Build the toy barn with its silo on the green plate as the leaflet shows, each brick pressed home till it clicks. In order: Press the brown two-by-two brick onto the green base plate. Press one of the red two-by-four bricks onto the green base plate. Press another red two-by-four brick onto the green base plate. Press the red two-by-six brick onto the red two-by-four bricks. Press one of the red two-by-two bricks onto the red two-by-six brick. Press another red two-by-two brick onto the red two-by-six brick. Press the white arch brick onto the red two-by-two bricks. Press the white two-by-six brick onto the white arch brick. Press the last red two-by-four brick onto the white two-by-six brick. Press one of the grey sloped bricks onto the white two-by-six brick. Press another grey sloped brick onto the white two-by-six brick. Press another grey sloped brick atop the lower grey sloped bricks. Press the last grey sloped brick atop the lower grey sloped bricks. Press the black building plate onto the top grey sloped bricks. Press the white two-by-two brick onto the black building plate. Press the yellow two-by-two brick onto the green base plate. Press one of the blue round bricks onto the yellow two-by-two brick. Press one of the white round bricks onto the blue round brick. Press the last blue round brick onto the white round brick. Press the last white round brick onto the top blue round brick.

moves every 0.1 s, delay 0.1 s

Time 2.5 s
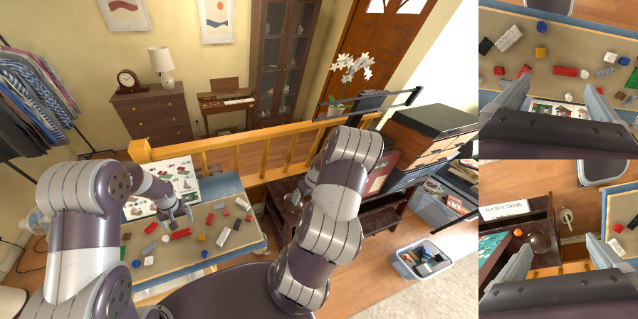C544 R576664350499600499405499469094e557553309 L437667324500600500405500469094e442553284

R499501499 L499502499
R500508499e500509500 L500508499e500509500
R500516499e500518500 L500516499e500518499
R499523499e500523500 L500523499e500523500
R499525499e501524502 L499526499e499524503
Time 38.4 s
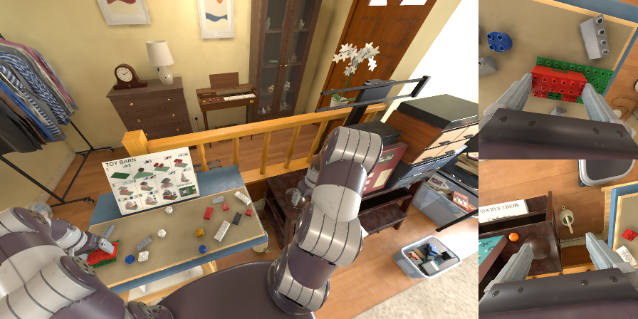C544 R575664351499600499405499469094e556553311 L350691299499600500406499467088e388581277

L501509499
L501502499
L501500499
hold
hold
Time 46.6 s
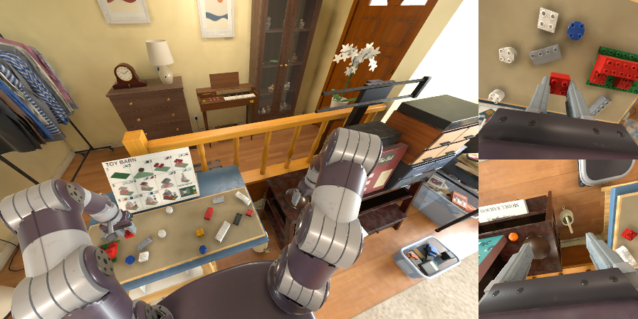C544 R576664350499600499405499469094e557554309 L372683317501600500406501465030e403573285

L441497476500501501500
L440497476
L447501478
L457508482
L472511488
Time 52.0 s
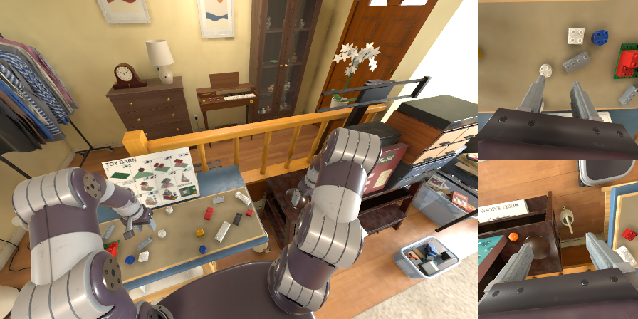C544 R576664350500600499405499469094e557554309 L406677323498600499400498492046e425563289

L566506517501509498500
L565505516501509498500
L564506516500509499500
L565506517500509499500
L566506517500508498500
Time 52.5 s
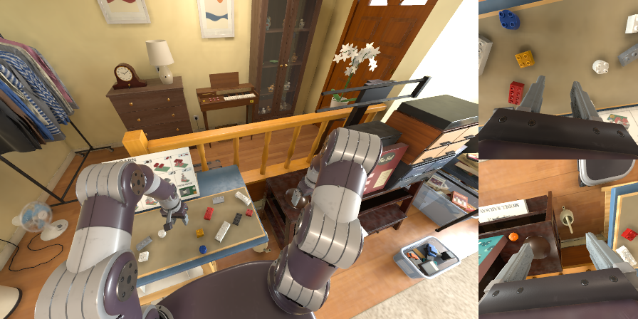C544 R576664350500600499405499469094e557554309 L437680332498600499400498506046e440564295

L565506517501508498500
L565506517501508498500
L565506517501508499500
L565506516500508499500
L565506517500508498500
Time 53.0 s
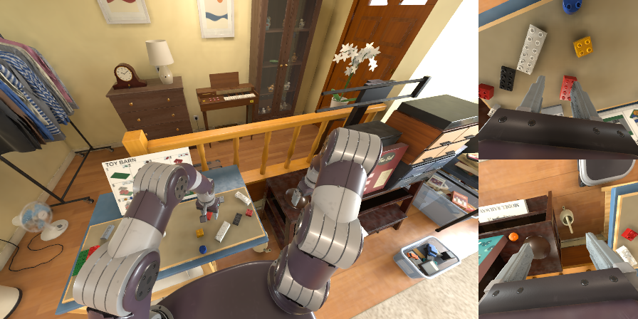C544 R576665350500600499405499469094e557554309 L470684342498600500402498520046e460570300

L565506517501507498500
L565506517501506499500
L564507516501506499500
L561509515501505498500
L549513512501504498500
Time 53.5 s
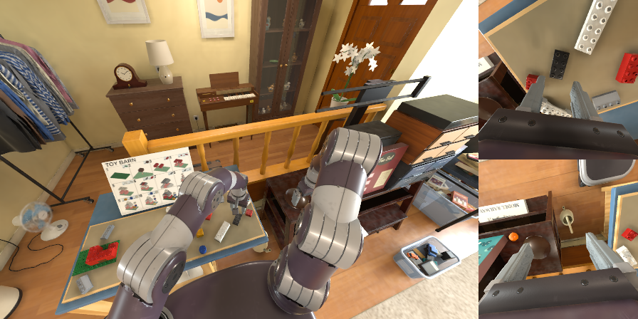C544 R576665350500600499405499469094e557554309 L506688352499600500405499532046e482587304

L533515508
L517510503500501499500
hold
hold
hold
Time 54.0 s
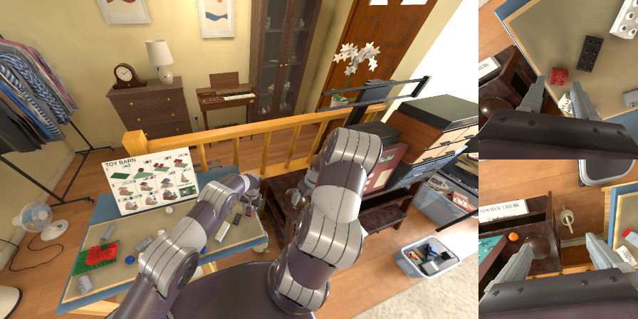C544 R575665350500600499405499469094e556554309 L515692355500600499406500534046e486595306

L500500499
hold
L499503499
L499509500
L499514500
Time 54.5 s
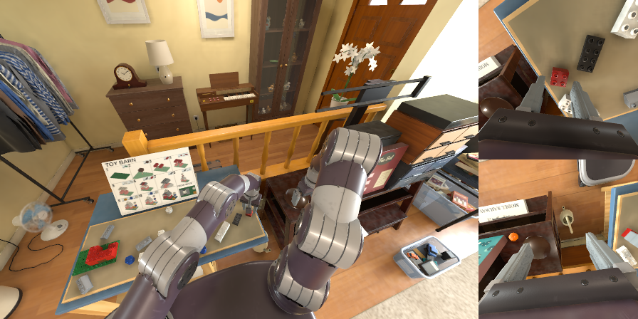C544 R576665350499600499405499469094e557554309 L515694355500600499406500534046e486596306

L499517500
L499515499
L500510499
L500503499
hold
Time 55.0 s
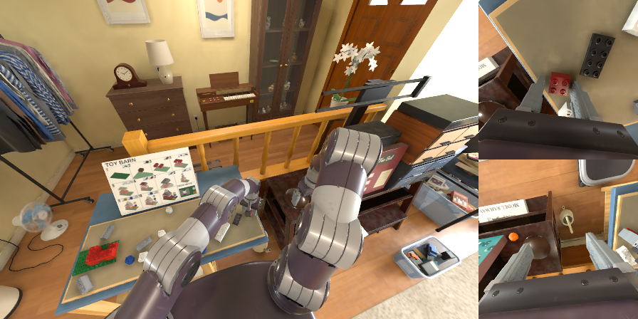C544 R576665350499600499405499469094e557554309 L515700355500600499406500534046e487602307

hold
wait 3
L498499498
hold
hold
hold
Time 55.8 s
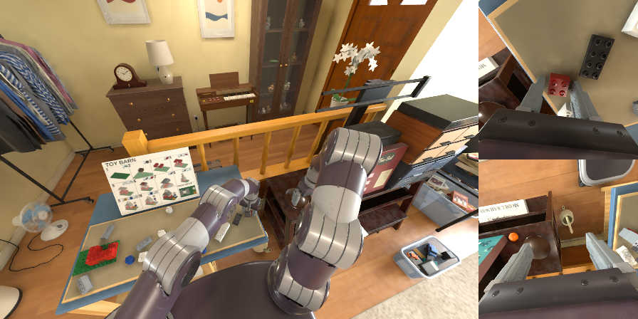C544 R576665350499600499405499469094e557554309 L514700355500600500406500534046e487601307

L500499499501500500460
L500499499501500500460
L499499499500500500460
L499499499500500500490
L499499499500500500490
L500499499500500500490
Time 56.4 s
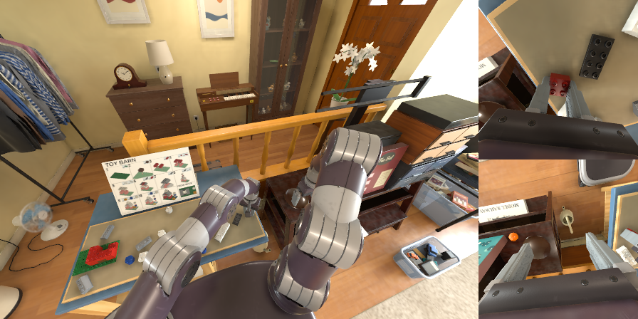C544 R576665350499600499405499469094e557554309 L514700355500600500406500534030e487601307

L499492499
L497479498
L487467495500499500500
L471462491500497500500
L456468487500495500500
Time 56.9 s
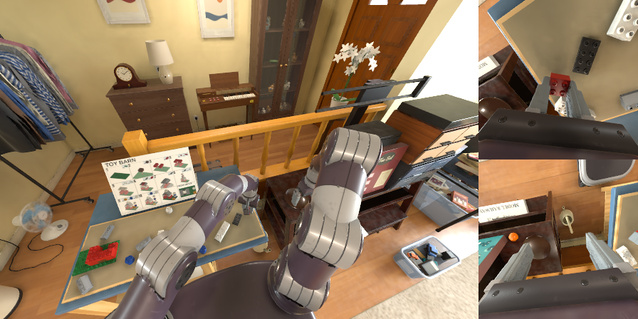C544 R575665350499600499405499469094e556554309 L511691354500600501406500533030e485594305

L444482483499494500500
L438493482499493501500
L437497482499493501500
L437497481499492501500
L437497481499492501500
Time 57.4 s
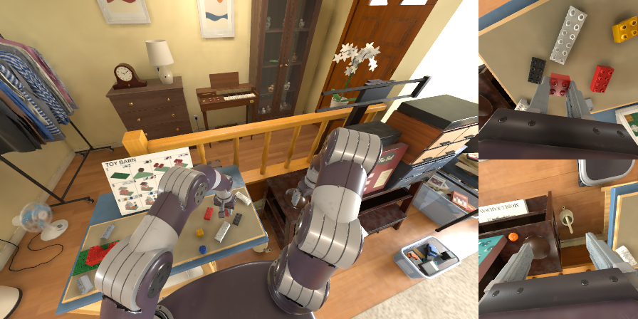C544 R576665350499600499405499469094e557554309 L479684345501600500402501520030e466574301

L437498481500492501500
L436498481500491501500
L436498481499491501500
L437498482499491501500
L437498482500491501500
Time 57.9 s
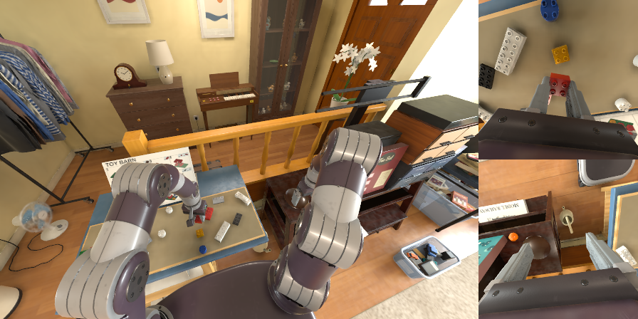C544 R576665350499600499405499469094e557554309 L447683336501600500400501505030e447568298

L436498481500490501500
L436498480499490501500
L436498482500491501500
L436498482500491501500
L437498482500491501500
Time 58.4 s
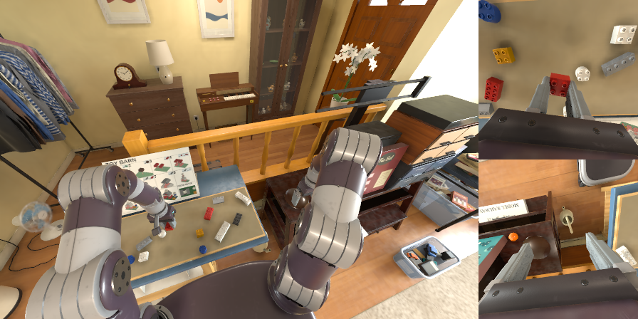C544 R576665350499600499405499469094e557554309 L418683327501600501400501490030e431566293

L437498482499491501500
L437498482499492501500
L436498482500492502500
L436498482500492502500
L437499481500493501500
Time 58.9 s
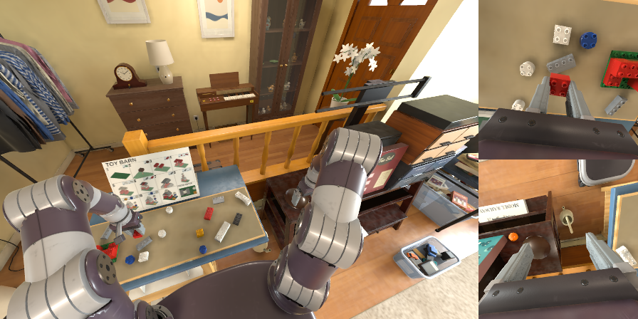C544 R576664350499600499405499469094e557554309 L383682317501600500403501474030e410569285

L437500482500494501500
L443503483500495501500
L454509486499496501500
L470512491
L486510496
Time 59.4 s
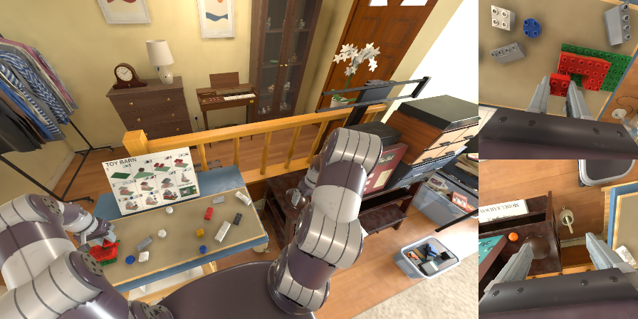C544 R576664350500600499405499469094e558554309 L358684309501600500406501466030e397576280

L496505498
hold
L501499499
hold
hold
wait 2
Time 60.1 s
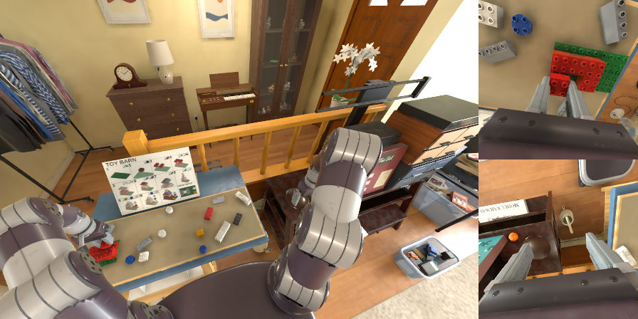C544 R576664350500600499405499469094e557554309 L356686309500600500406500466030e395579280

hold
L501500499
hold
L501499500
hold
L501499499
L501500499
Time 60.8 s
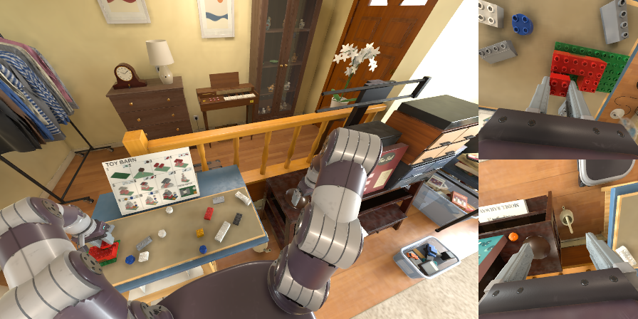C544 R576664350500600499405499469094e557554309 L357686309500600500406500466030e395579280

L501502501
L501504502
L501508501
L501511500
L501510499
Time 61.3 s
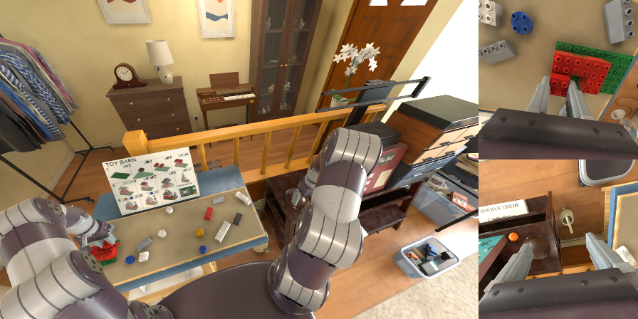C544 R576664350500600499405499469094e557554309 L357690310500600499406500466030e394581281

L501508498
L501506498
L500506499
L500506499
L500507499
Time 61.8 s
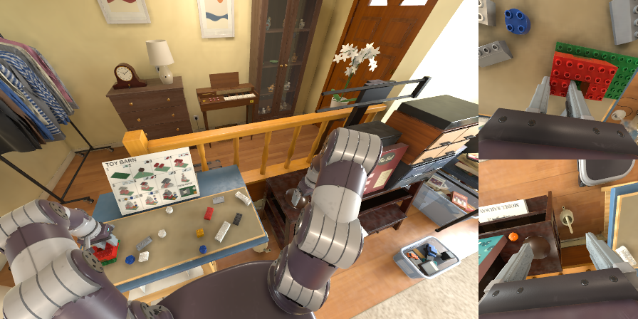C544 R576664350500600499405499469094e557554309 L357693310500600500406500466030e393584282

L501508499
L501509499500499500500
L501508499
L501507499500500500500
L501504499
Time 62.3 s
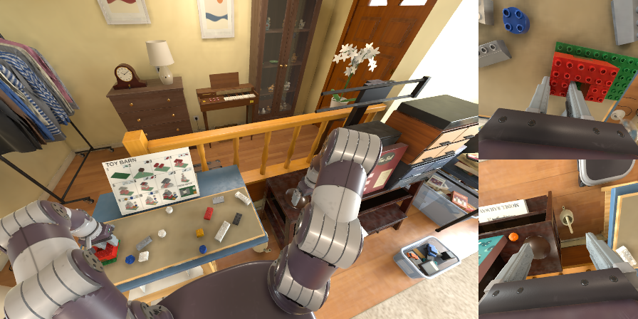C544 R576665351499600499405499469094e557554310 L356694310500600500406500466030e392585283

L501500499
hold
hold
hold
R488503504500503500500 L501499499500500500514
R474508510500508500500 L500498499
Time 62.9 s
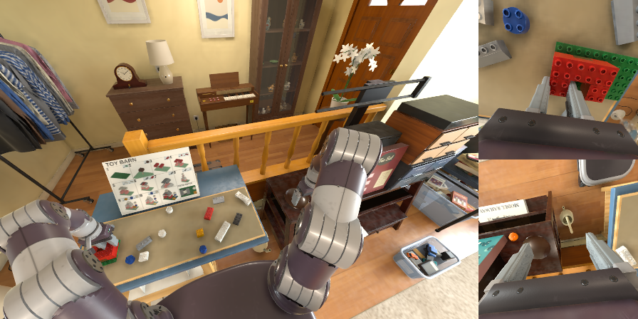C544 R576664351500600499405499470094e557554310 L357694310500600500406500466030e393584282

R459513516500514500500 L500495499
R450516520501520501500 L500490499
R445518522501524501500 L501481498
R443519522501526501500 L504473497
R442520523501528501500 L513471491
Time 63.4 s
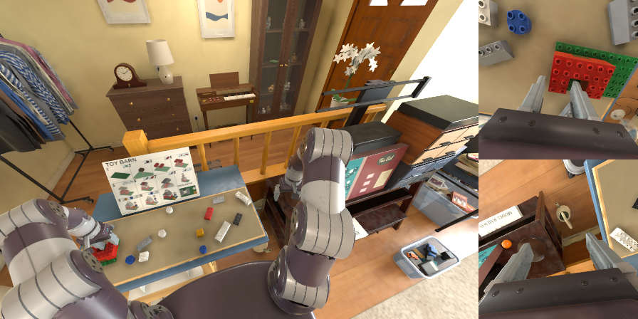C544 R552672360500600499400500501094e545560320 L357689309500600500406500466044e396579280

R442519523501528501500 L521476485
R442519523501528501500 L521489485
R442519523501527501500 L516502489
R443520523501524501500 L508506495
R445521521501521501500 L503503498
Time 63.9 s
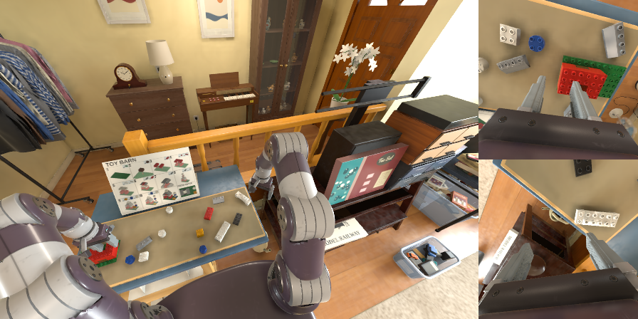C544 R522683371501600499413501548094e527572330 L365683304500600500406500466044e400571277

R458521516501514501500
R474519510501507502500
R488512505502503502500
hold
hold
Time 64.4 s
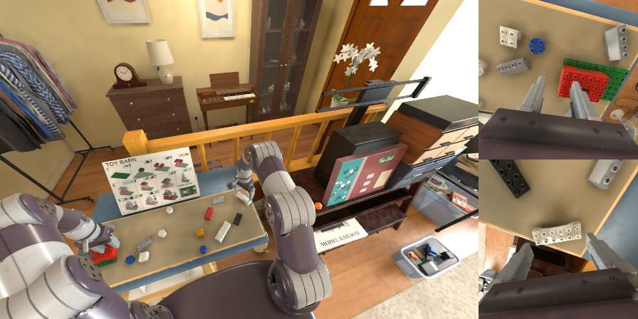C544 R507692377500600499423501563094e520580334 L366683303500600500406500466044e401571277

R501499499500500500500
hold
hold
R501499500
hold
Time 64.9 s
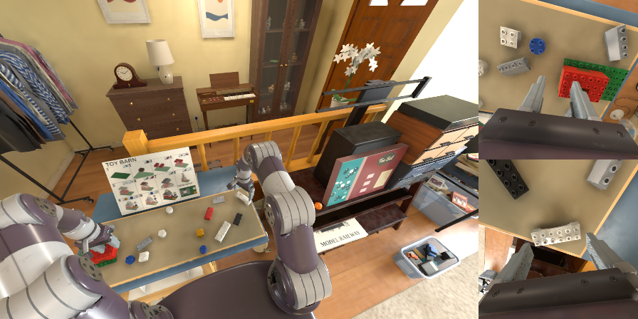C544 R507692377500600500423500563094e520580334 L366683303500600500406500466044e400571277

hold
R502498499
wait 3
R500504498
R500509496
R500511496
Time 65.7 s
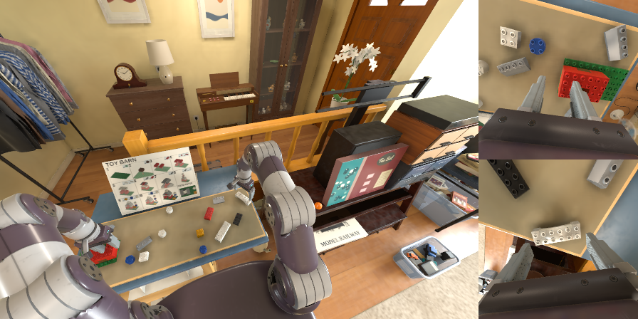C544 R507692377500600500423500563094e520581334 L366683304500600500406500466044e400571277

R500510496
R500509497
R500508498
R501506499
hold
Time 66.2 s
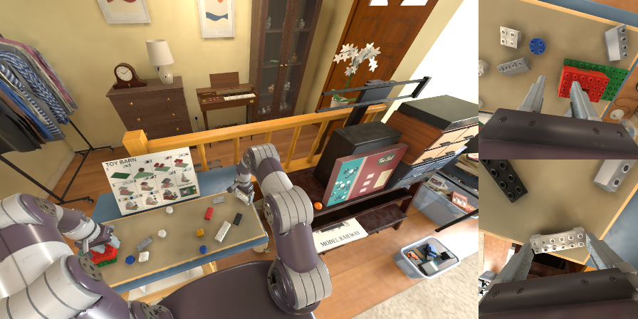C544 R506698375500600500423500563094e519584335 L366683303500600500406500466044e400571277

hold
hold
R501500499500500500460
R501500499500500500460
R501499499500500500460
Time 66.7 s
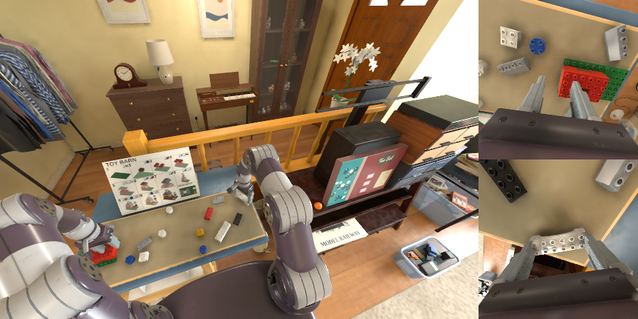C544 R507699375500600500423500563088e519585335 L366683304500600500406500466044e401571277

R501499500500500500490
R500499500500500500490
R500499499500500501490
R501495498
R502487498
R503479494
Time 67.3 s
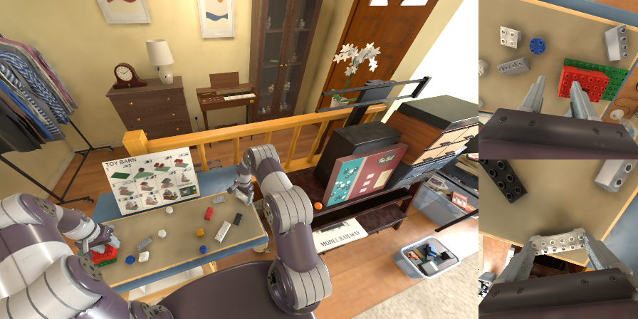C544 R507697375500600500423500563088e520583335 L366683303500600500406500466044e401571277

R504474487
R505476483
R505481483
R504489488
R503495494
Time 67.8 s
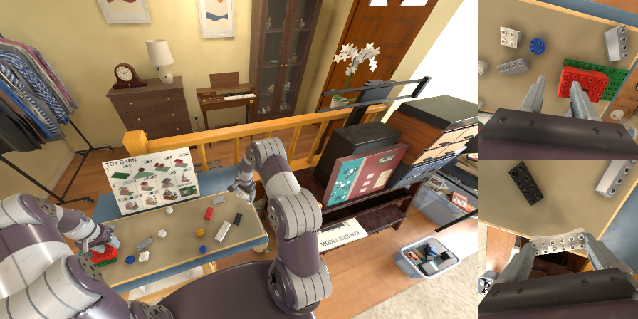C544 R508687369499600500423499563088e521572329 L366683304500600500406500466044e400571278

hold
hold
hold
B500502500
B500510500
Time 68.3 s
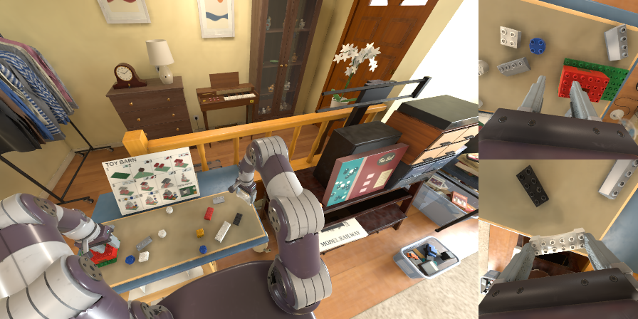C544 R509686368500600500423500563088e521572328 L366683304500600500406500466044e400571277

B500521500
B500532500
R496498498501500499500 B500542500
B500551500
B499559500
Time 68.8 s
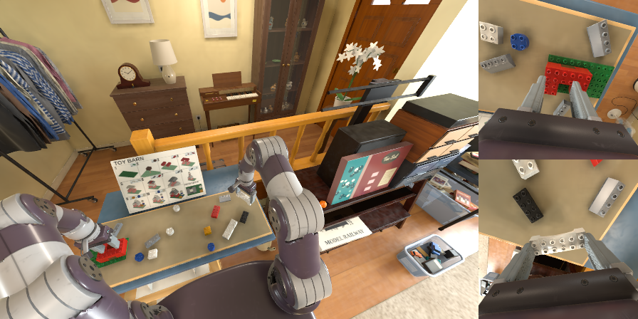C544 R508686368500600500423500563088e520572328 L365683303500600500406500466044e399571277

B499565501
B500568501
B500570501
R500500500 B500570500
B500568500
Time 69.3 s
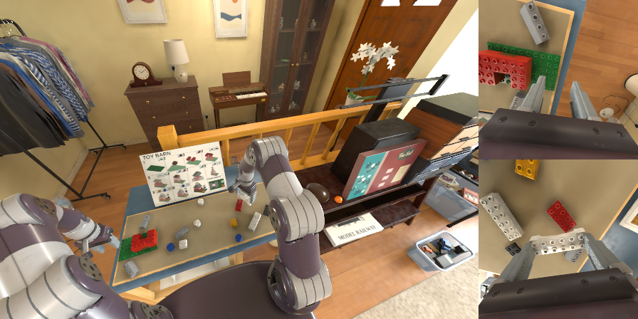C544 R509686368500600500423500563088e521572328 L366683304500600500406500466044e401571277

B500562500
B499558501
B499551501
B500541500
B500531500
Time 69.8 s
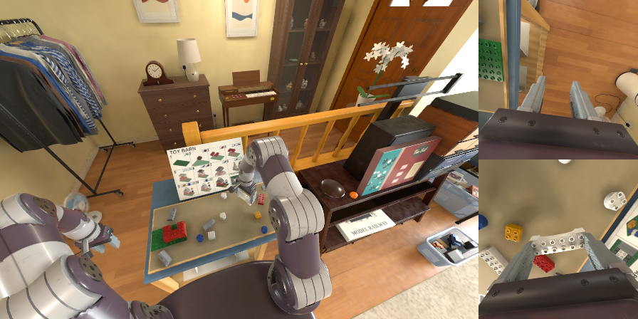C544 R509686368500600500423500563088e522572329 L366683304500600500406500466044e402571278

B500519500
B500509500
hold
hold
hold
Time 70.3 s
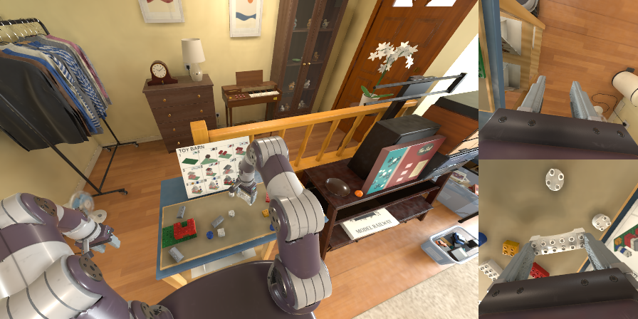C544 R509686368500600500423500564088e522572328 L366683304500600500406500466044e401571277

hold
R493490496500499500500
R486482492500497500500
R471482485500491500500
R457488478500485500500
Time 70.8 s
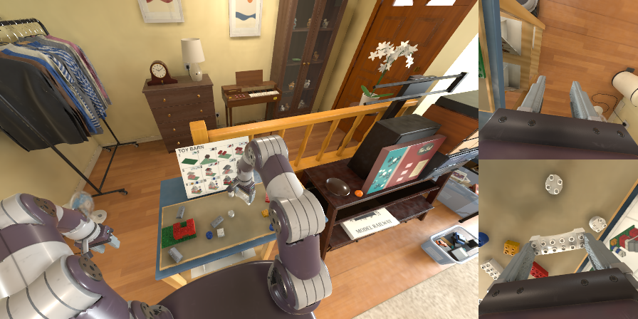C544 R505682366500600501421500561088e518568324 L366683303500600500406500466044e400571277

R448493475499481500500
R445497473499478500500
R446499473499476501500
R446499473499475501500
R446498473500475501500
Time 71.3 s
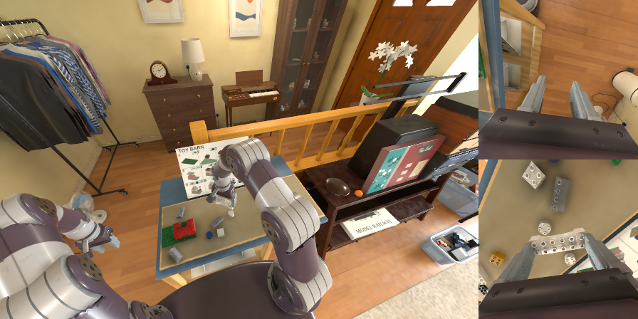C544 R478679353501600500404501528088e503568316 L366683304500600500406500466044e401571277

R446498473500475501500
R445498473499475501500
R446498474499476501500
R446499474500478501500
R447500475500480501500
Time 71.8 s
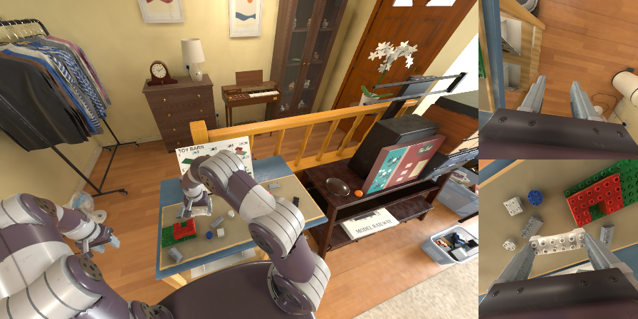C544 R450679339501600500401501484088e488573307 L366683304500600500406500466044e401571278

R457506479500486501500
R468511484500491501500
R483511491
R495507497
R501503500
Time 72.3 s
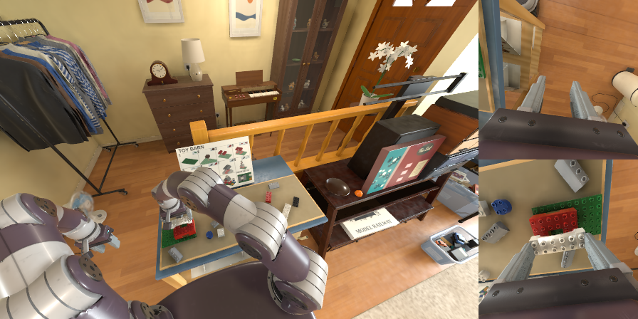C544 R433682331501600500406501466088e480580304 L366683304500600500406500466044e401571278

hold
hold
hold
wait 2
R504501502
R506503504
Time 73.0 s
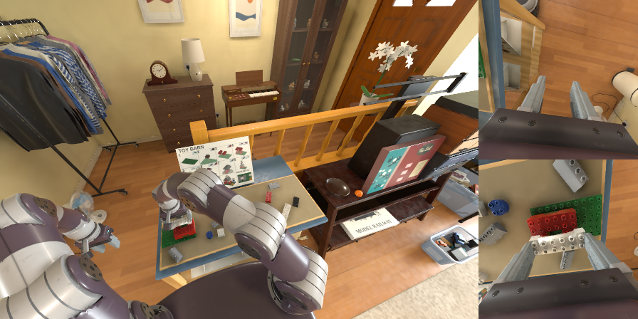C544 R433683331500600500406500467088e480581304 L366683304500600500406500466044e401571278

R505506504
R502507501
R501506499
R501505499
R501506500
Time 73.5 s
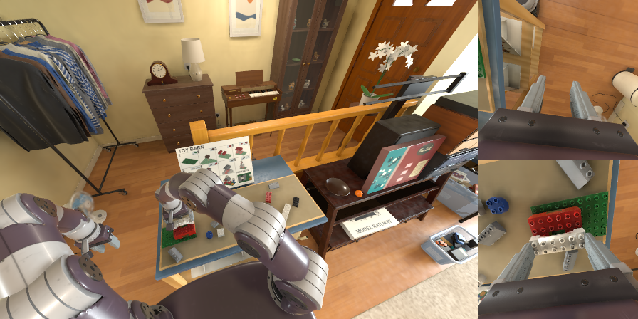C544 R434687333500600500406500467088e480583305 L366683304500600500406500466044e401571278

R501508500499500500500
R501510500
R501510500
R501510499
R501509499
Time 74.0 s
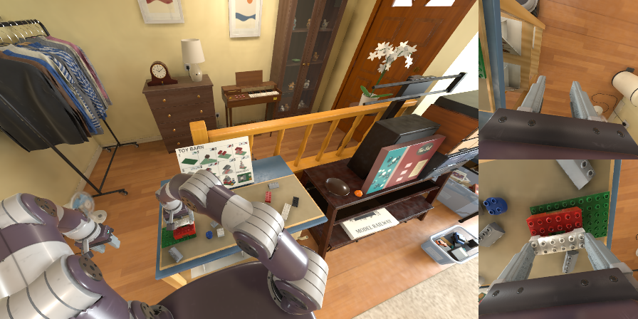C544 R433688334500600500406500467089e478585307 L366683304500600500406500466044e400572278

R501505499
R501501499
R501500499
hold
R502499499
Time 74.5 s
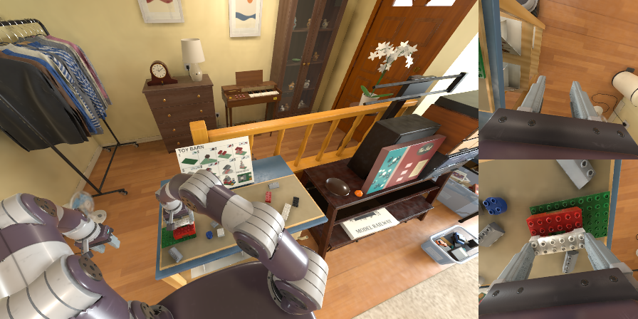C544 R434688333501600500406500467088e479584306 L366683304500600500406500466044e401571278

hold
R502499499499500500510
hold
R501498499500500500500
R501494499
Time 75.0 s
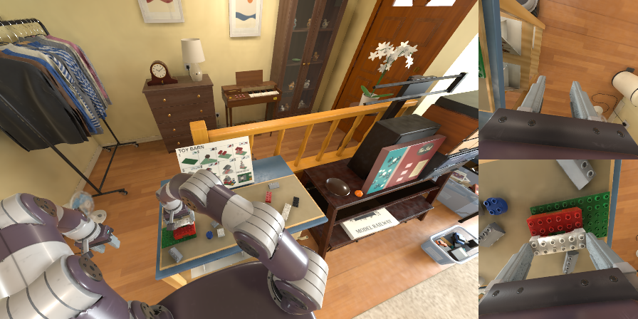C544 R434688333501600499406500466094e479584306 L366683304500600500406500466044e401571278

R503490500
R513484501500499500500
R526481503500498500500
R543486506500495500500
R558495508500492500500
